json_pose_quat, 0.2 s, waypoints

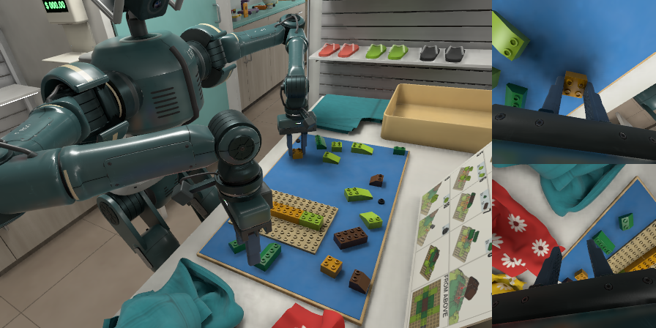R 449 -253 143, 0 0 -100, -79 61 0, 40. L 327 247 33, 0 0 -100, -83 -55 0, 30. Base. Camera 668 -559 543, -47 70 -53, 86 51 -9
{"right": {"position": [0.449, -0.253, 0.143], "rotation": [0.002, -0.443, 0.896, -0.001], "gripper": 0.040}, "left": {"position": [0.327, 0.247, 0.033], "rotation": [0.002, -0.882, 0.472, 0.000], "gripper": 0.030}, "base": [0.000, 0.000, 0.000]}

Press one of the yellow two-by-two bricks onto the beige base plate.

{"right": {"position": [0.449, -0.254, 0.143]}, "left": {"position": [0.331, 0.232, 0.053], "rotation": [0.002, -0.872, 0.490, 0.000], "gripper": 0.000}}
